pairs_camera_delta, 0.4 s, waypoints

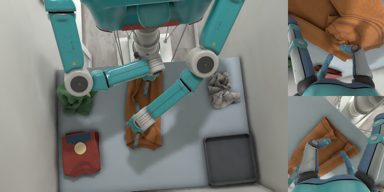R 9 -97 1106, -14 12 98, 99 8 13, 38, tips 0 -26 123, 96 0 108, 0 26 123, -96 0 109. L -38 137 1077, -19 25 95, 98 9 18, 26, tips 0 20 123, 96 0 108, 0 -20 123, -96 0 108. Base. Camera 1932, 0 -13 -99

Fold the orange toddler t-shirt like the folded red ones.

R: position x=-3 y=-3 z=-24 rotation rx=-0.3 ry=+7.7 rz=-1.0 grip=-1 index index_x=+1 index_y=+0 index_z=+0 middle middle_x=+0 middle_y=+0 middle_z=+0 ring ring_x=-1 ring_y=+0 ring_z=+0 | L: position x=+8 y=-4 z=-34 rotation rx=+0.9 ry=+2.8 rz=-0.3 grip=-1 thumb thumb_x=+0 thumb_y=+0 thumb_z=+0 index index_x=+0 index_y=+0 index_z=+0 middle middle_x=+0 middle_y=-1 middle_z=+0 ring ring_x=+0 ring_y=+0 ring_z=+0 | base forward=+0 left=+0 turn_left=+0.0
